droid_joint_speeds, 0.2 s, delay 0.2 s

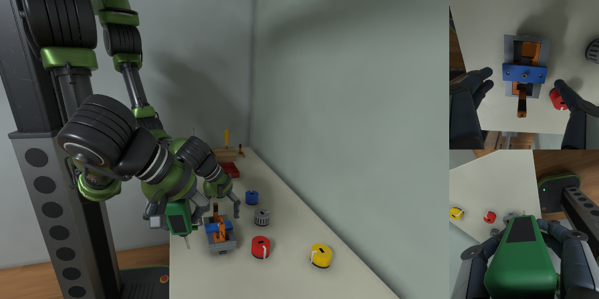R joints 62 1 130 51 -110 158, 324 -436 256, 8 37 -92, -100 9 -5, 36, tips 0 -27 145, 12 26 146, -12 26 146. L joints -59 21 77 -36 -80 -115, 419 -215 91, 0 0 -100, 100 9 0, 102, tips 0 60 146, 12 -59 147, -12 -59 147. Torso joints 699. Base. Camera 365 -823 538, 12 93 -34, 99 -12 0

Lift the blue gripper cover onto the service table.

[0.00, 0.00, 0.00, 0.00, 0.00, 0.00, 0.83, 0.000, 0.000, 0.000, 0.000, 0.000, 0.000, 0.000, 0.000, 0.000, 0.03, 0.02, -0.23, 0.05, 0.17, 0.09, 0.19, 0.000, 0.000, 0.000, 0.000, 0.000, 0.000, 0.000, 0.000, 0.000, 0.000, 0.000, 0.000, 0.00]
